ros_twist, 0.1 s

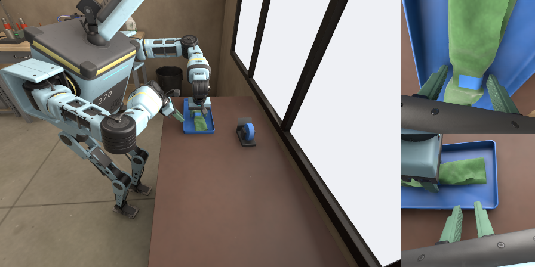R 438 54 68, 51 33 -79, 53 -85 0, 22. L 496 168 25, -10 28 -95, -94 -35 0, 66. Base. Camera 738 -664 634, -20 73 -65, 96 29 3

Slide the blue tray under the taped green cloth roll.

right_twist: {linear: {x: -0.008, y: -0.042, z: 0.025}, angular: {x: 0.00, y: 0.00, z: 0.00}}
right_gripper: {position: 0.022}
left_twist: {linear: {x: -0.006, y: 0.004, z: 0.075}, angular: {x: 0.00, y: 0.00, z: 0.00}}
left_gripper: {position: 0.066}
cmd_vel: {linear: {x: 0.000, y: 0.000}, angular: {z: 0.00}}
